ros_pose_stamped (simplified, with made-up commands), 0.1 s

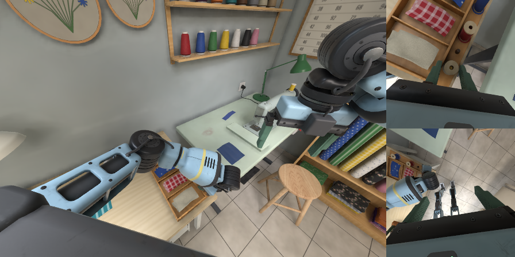R 402 -158 412, 0 0 -100, 0 -100 0, 110. L 451 37 38, 23 46 -86, 90 -44 0, 42. Base. Camera 142 19 652, 74 17 -65, 22 -97 0
right_pose: {position: {x: 0.4022, y: -0.1582, z: 0.4122}, orientation: {x: -1.000, y: 0.001, z: 0.000, w: 0.001}}
right_gripper: {position: 0.1100}
left_pose: {position: {x: 0.4507, y: 0.0374, z: 0.0384}, orientation: {x: -0.818, y: -0.511, z: -0.226, w: 0.139}}
left_gripper: {position: 0.0420}
base: {forward: 0.0000, left: 0.0000, turn_left: 0.000}

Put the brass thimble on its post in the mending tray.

right_pose: {position: {x: 0.4022, y: -0.1581, z: 0.4121}, orientation: {x: -1.000, y: 0.001, z: 0.000, w: 0.001}}
left_pose: {position: {x: 0.4507, y: 0.0375, z: 0.0424}, orientation: {x: -0.818, y: -0.512, z: -0.225, w: 0.138}}
base: {forward: -0.0001, left: 0.0002, turn_left: 0.000}
